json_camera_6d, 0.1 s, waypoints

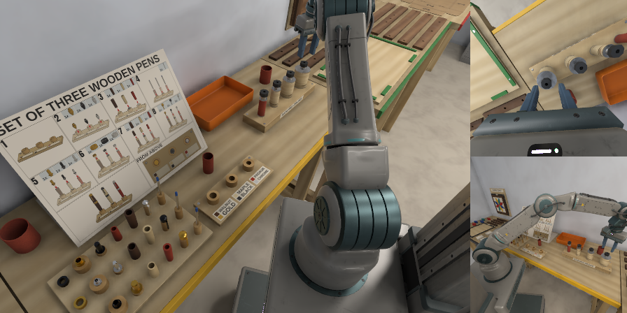R 242 -355 991, -5 68 74, -88 33 -36, 40. Base. Camera 1495, 5 -68 -73
{"arm": {"position": [0.242, -0.355, 0.991], "rotation": [0.481, 0.661, -0.576, -0.875, 0.326, -0.357], "gripper": 0.040}, "base": [0.000, 0.000, 0.000]}

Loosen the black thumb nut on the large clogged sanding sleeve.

{"arm": {"position": [0.246, -0.338, 1.016], "rotation": [0.483, 0.660, -0.575, -0.875, 0.327, -0.358], "gripper": 0.040}, "base": [0.000, 0.000, 0.000]}
